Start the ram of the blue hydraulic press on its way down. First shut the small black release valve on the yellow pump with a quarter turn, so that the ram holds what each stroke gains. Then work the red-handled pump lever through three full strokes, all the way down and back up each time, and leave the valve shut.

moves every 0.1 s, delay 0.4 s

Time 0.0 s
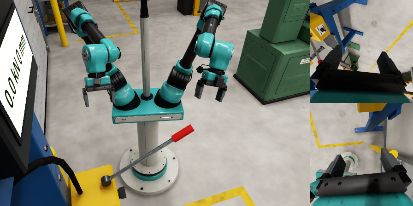C540 R447661437506590458409487460094 L559660447477589459592533520094

hold
L496503497501500501500
L490506491501499503500
L483511484502499506500
L477516479503498509494
L472520474504498512500
L469522471505497515490
L469523470506497516500
L470522472506497517494
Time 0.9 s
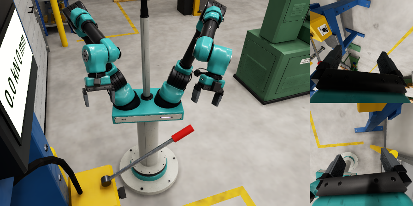C540 R447661437506590458409487460094 L554664441472588461590538522094

L472521473506497517500
L473519474506497517494
L473519475506497517500
L474518476506496516494
L475518476506496516500
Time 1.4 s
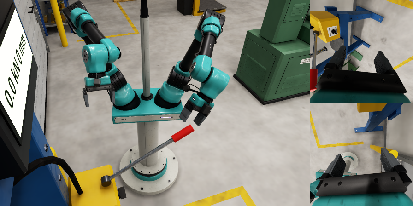C540 R447661437506590457409487460094 L538676426449580468574560531077

L475518476506497517494
L475518476506497517500
L475517477506497517494
L475517476505497517500
L475517475505497517494
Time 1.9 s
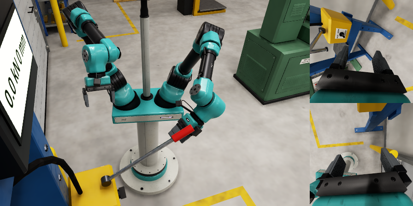C540 R447661437506590457409487460094 L523686411428564472550575543060

L474517475506497517500
L474517474506496517494
L473516474506496517500
L471517472506497517494
L470517470506497516500
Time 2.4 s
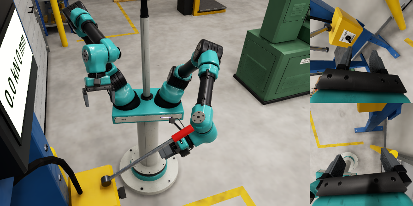C540 R447661437506590457409487460094 L509695398413541473522582553047

L468517468506497516500
L468515470505497515500
L471513473504497513500
L476508477503497509500
L480505481502498506500
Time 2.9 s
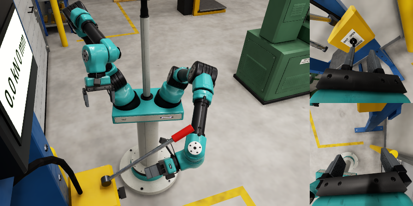C540 R447661437506590457409487460094 L494704382406516471494577563035

L484501487
L489501491
L494499495
hold
L500500500
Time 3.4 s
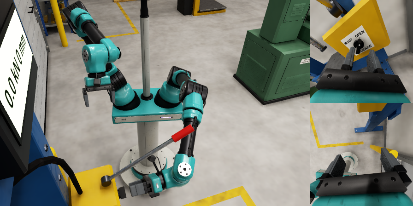C540 R447661437506590457409487460094 L481709369405501468478571567035

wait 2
L498499500
L493496498
L490495497
L489495497500499501500
L490495498
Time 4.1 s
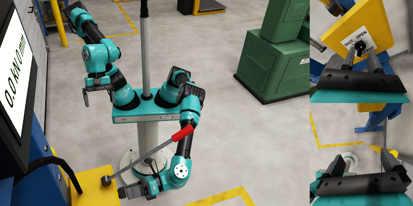C540 R447661437506590458409487460094 L478709367405500467477571567035

L492497498
L495499498
hold
hold
L500500500500500500474
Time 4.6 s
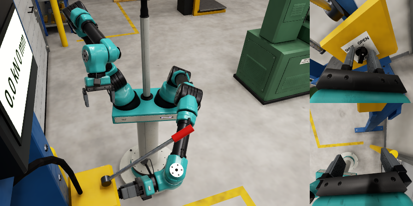C540 R447661437506590458409487460094 L473707365406500467476571567035

hold
hold
hold
hold
hold
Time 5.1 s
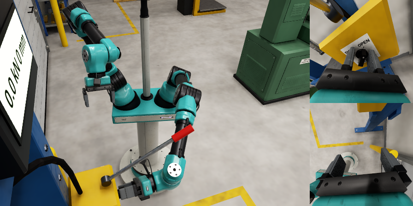C540 R447661437506590458409487460094 L472707365406500467476571567031

L501499499502500500500
L500499499512500503500
L500499499524500507500
L500499499534500510500
L500500499542500513500
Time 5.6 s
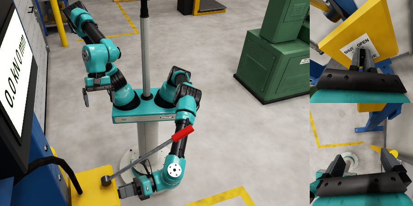C540 R447661437506590458409487460094 L472707365406499467476570567012

L500500500545500514500
L500500500546500515500
L500500501546499515500
L500500502544499514500
L499500502538500512500
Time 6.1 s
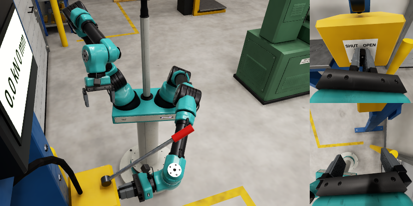C540 R447661437506590458409487460094 L472707365406500467468526591012

L499500502530500509500
L499499503521500506500
L499499503514500504500
L499499504508500502500
hold
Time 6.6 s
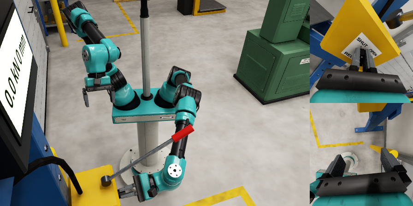C540 R447661437506590458409487460094 L472707364406499467474439575012

hold
L499498504503500500522
L501498505
L510498508
L520500510501500499500
L521497523499502494500
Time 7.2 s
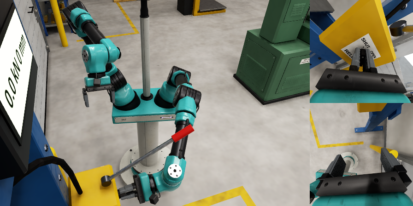C540 R447661437506590458409487460094 L473707364406500467477427565012

L516495536497504487500
L511491541495504483500
L506488540495505482507
L503485537495506482500
L501483533495505481513
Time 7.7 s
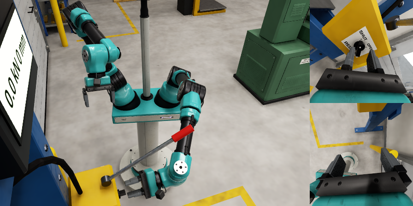C540 R447661437506590458409487460094 L478707368406502467477427564034

L500480528495505481500
L500477525495505481507
L501477521495505482500
L501475518494505482507
L502474514495505482500
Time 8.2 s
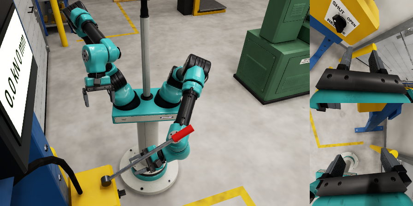C540 R447661437506590458409487460094 L482700391409531474460444572048

L503472511495505481500
L505473508495505482500
L506471506495504482500
L507472503495504482500
L508472502495505482500
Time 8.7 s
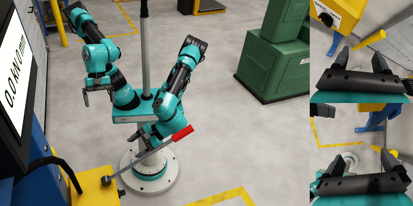C540 R447661438506590458409487460094 L483687402422558478451466580062

L510472499495505482500
L511472497494504482500
L512473495495504482500
L515472493495505482500
L516473491495505482500
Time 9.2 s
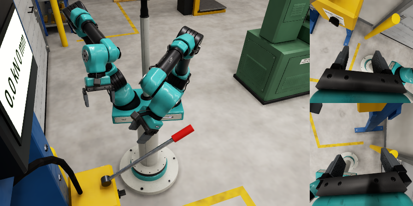C540 R447661437506590458409487460094 L486673405441578478451488586062

L517474490495504482500
L519475487495504482500
L522475485495505482500
L524478483495505482500
L527480481495505482500
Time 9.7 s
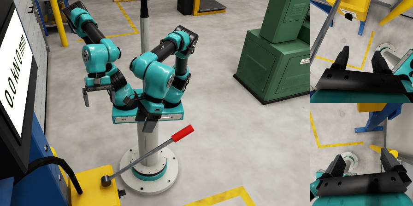C540 R447661438506590457409487460094 L494656403471592473460514591062

L531486477495505482500
L534493475495504482500
L533503476496504484500
L531511478497504487500
L525516483497502491500
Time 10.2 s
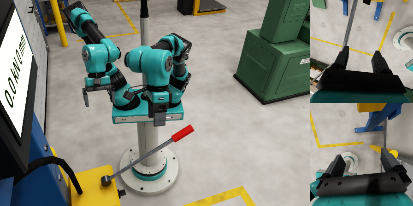C540 R447661438506590457409487460094 L507643395500594466476533591062

L517516488498501495500
L511513493
L507510496
L503504499
hold
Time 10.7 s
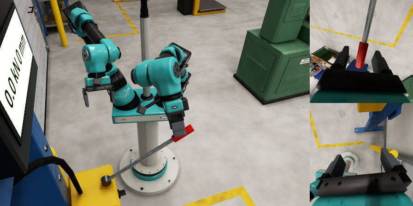C540 R447661437506590457409487460094 L523644384521589460492543590062

L500500500
hold
L500501500500500500483
L501506499
L502510499
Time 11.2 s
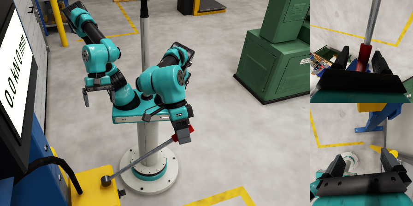C540 R447661437506590458409487460094 L528650382523588458493544590062

L501508500
hold
hold
L500500500500500500460
L500500499500500500460
L500500499500500500460
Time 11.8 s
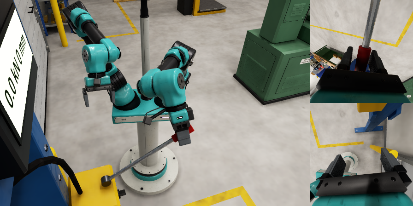C540 R447661437506590458409487460094 L528653381524588458493544589045

L500500500500500500465
hold
hold
L501501500499499501500
L504510500498499505500
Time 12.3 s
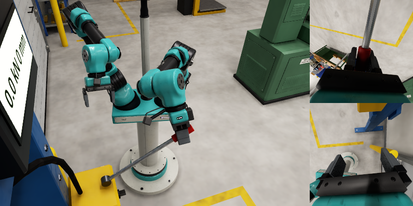C540 R447661438506590457409487460094 L528653381524588459493544590025

L508522502496499509500
L511535503495499514500
L512545504494499518500
L510551503494499520500
L507551502494499520500
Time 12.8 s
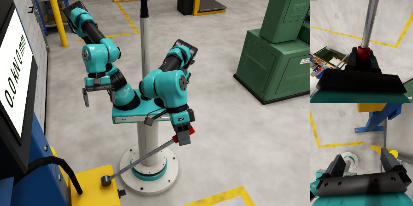C540 R447661438506590457409487460094 L529656382520588457493545589025

L503552501495499519500
L500552500495499519500
L496552499495499519500
L494551499495499518500
L492546498496499516500
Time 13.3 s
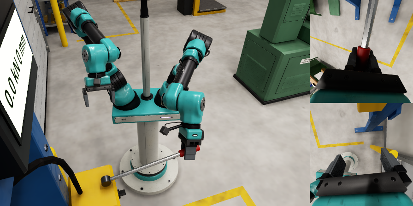C540 R447661438506590457409487460094 L534680383491584447477550583025

L492538498497498513500
L494527499499498509500
L497517500500498505500
L499511501
hold
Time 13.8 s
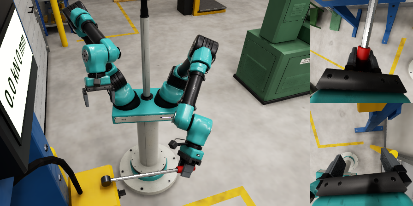C540 R447661437506590458409487460094 L531705382465570438461549578025

hold
L504498502502498497500
L508485504504498492500
L511468504505499486500
L510460504506499484500
R500500500 L508455503506499483500
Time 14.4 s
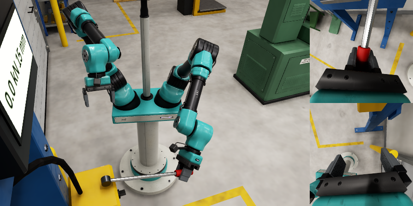C540 R447661438506590457409487460094 L530709382461566436458549577025

L505453502505499483500
L501452500505499483500
L498451499505499483500
L494450497505499482500
L490452496505499483500
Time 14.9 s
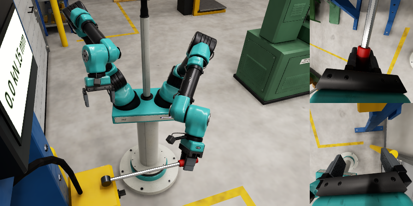C540 R447661437506590458409487460094 L534691383480580444470550581025

L488456495504499484500
L487461494504499486500
L489473495502499490500
L493485497501499495500
L500503499498499502500
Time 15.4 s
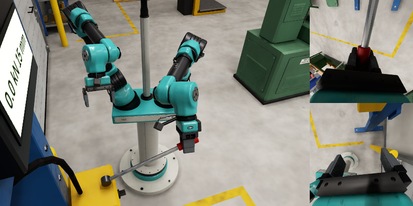C540 R447661437506590458409487460094 L532664383510588455487546588025

L506517501496499507500
R501500500 L511534503495499514500
L512545503494499518500
L510551503494499519500
R499500499 L507552502494499520500
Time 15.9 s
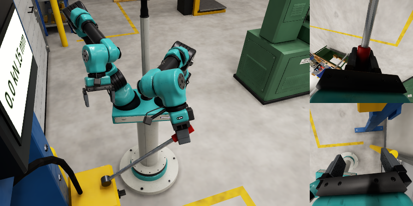C540 R447661437506590458409487460094 L529653382523588459494544590025

L503551501495499519500
L500551500495499519500
R500500500 L496551499495499519500
L493551499496499518500
L491546498496499516500
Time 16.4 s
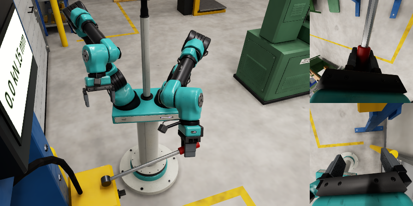C540 R447661437506590457409487460094 L534676383496585448480550584025

L490541498497499514500
L492530498498498510500
L495519499500498506500
L501501501502498499500
R500500500 L505488503504498493500
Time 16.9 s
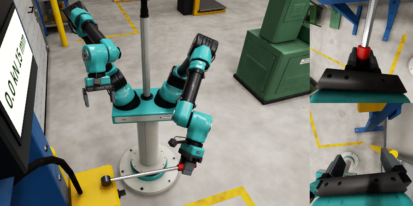C540 R447661437506590458409487460094 L532702382467572439463550578025

L509471504505498487500
L510460504506499484500
L508453503506499482500
L505451502505499482500
L501450500505499482500
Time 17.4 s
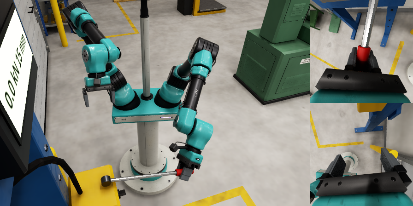C540 R447661437506590458409487460094 L531707382464570438460549578025

L497451499505499483500
L493450497505499483500
L490450496505499483500
L487454495505499484500
L485459494504499485500
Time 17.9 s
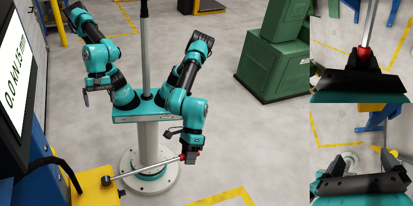C540 R447661438506590458409487460094 L535682384491585447476549584025

L487469495503499489500
L491482496501499493500
L498500498499499500500
L504514500497499506500
L509531502495499512500
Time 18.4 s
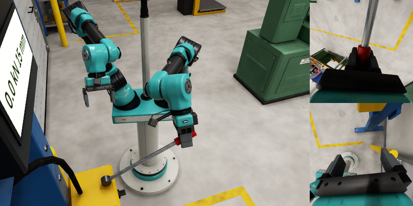C540 R447661438506590458409487460094 L531658382517589457491545589025

L511544503494499517500
L510550503494499519500
L507552502494499520500
L503552501495499519500
L500552500495499519500
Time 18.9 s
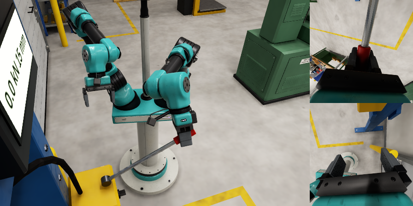C540 R447661438506590457409487460094 L531659382516588456491546588025

L496551499495499518500
L493550498496499518500
L490547498496499517500
L489542498496499515500
L490533498498499511500
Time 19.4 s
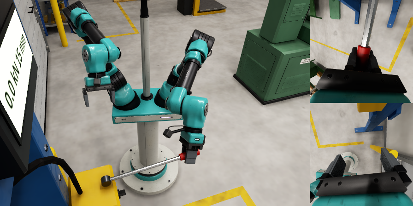C540 R447661438506590457409487460094 L535683384488583446475551583025

L493521499499498506500
L499505501501498500500
L503491502503499495500
L507475504505499489500
L509463504506499485500
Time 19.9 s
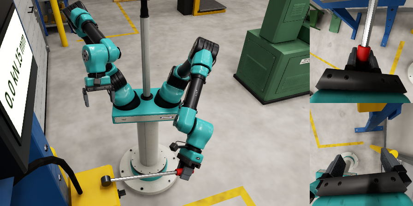C540 R447661437506590458409487460094 L531707382463568437459549577025

L507457503506499484500
L505453502505499483500
L501451501505499482500
L498449499505499482500
L494449498505499482500
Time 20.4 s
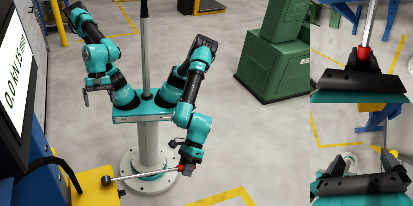C540 R447661437506590458409487460094 L533699383472576441465549580025

L490451496505499483500
L487454495505499484500
L486459494504499485500
L486467494503499488500
L489479496502499492500
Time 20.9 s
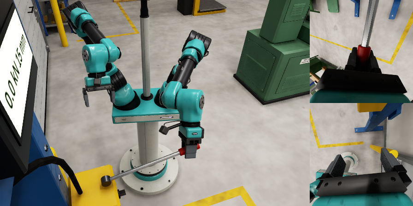C540 R447661437506590458409487460094 L534673383501587451482548586025

L493489497500499496500
hold
hold
hold
L496497498500499499540
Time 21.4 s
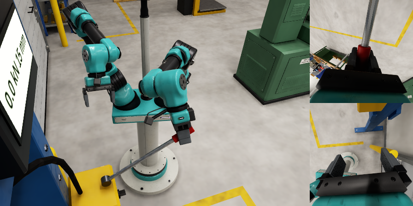C540 R447661438506590457409487460094 L529653382523588459494543590025

L496495499500499499540
L495490502500499499540
L498484507499499500540
R500500500 L495477512500499500540
L494472518500499499540
L494473528500500499532
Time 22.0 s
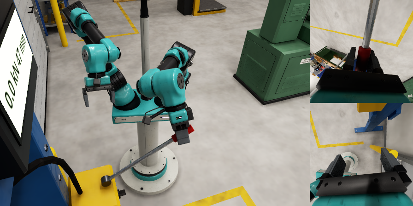C540 R447661437506590457409487460094 L528652381523588459495543590031

R500500500 L497476538500500500500
L499480543
L499483545
R501500500 L499486541
L499489535
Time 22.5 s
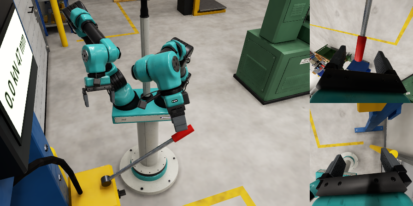C540 R447661438506590458409487460094 L525641388524588459494544590076

L500491526
L500493518
L500497509
L500498503
hold
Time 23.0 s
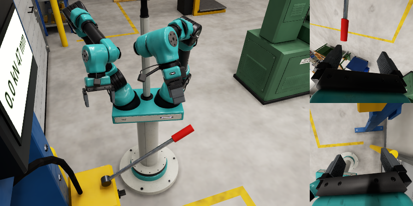C540 R447661437506590458409487460094 L524632410524588459494544590094

hold
hold
hold
hold
hold
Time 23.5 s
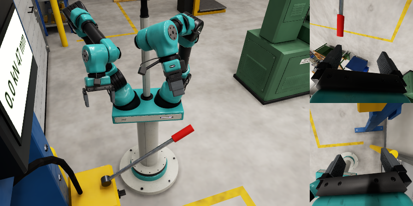C540 R447661437506590458409487460094 L524629417524588459494544590094

hold
hold
hold
hold
hold
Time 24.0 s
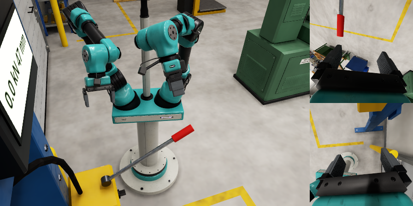C540 R447661437506590458409487460094 L524629417524588459494543590094

hold
hold
hold
hold
hold
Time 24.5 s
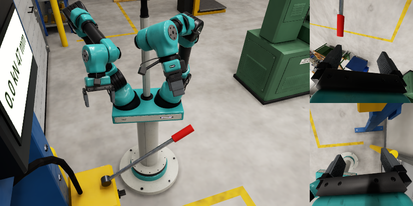C540 R447661437506590458409487460094 L524629417524588459494544590094

done
